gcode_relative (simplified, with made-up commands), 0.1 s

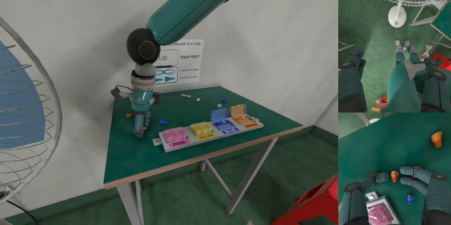R 449 -218 1, 12 8 -99, 71 -71 3, 21, tips 0 -20 130, 12 18 131, -12 18 130. L 259 169 317, 0 0 -100, 0 -100 0, 126, tips 0 75 145, 12 -74 147, -12 -74 147. Base. Head -45 31. Camera 171 -64 248, 61 -61 -51, -71 -71 0

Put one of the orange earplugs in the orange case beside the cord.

T1 G91 G1 X-0.9 Y-0.1 Z-2.1 A0.0 B0.0 C0.0 S21.7
